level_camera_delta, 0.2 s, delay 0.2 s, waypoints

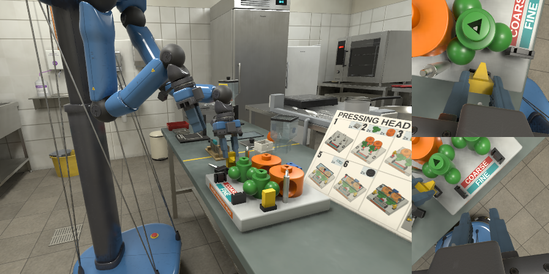R -26 175 722, 32 94 -12, -27 -3 -96, 26. L 81 309 833, 10 94 -32, -95 0 -32, 31. Base. Camera 1208, -1 28 96, 100 3 0

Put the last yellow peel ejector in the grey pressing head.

R500500501500499500500 L500505500500500500490 B500500500
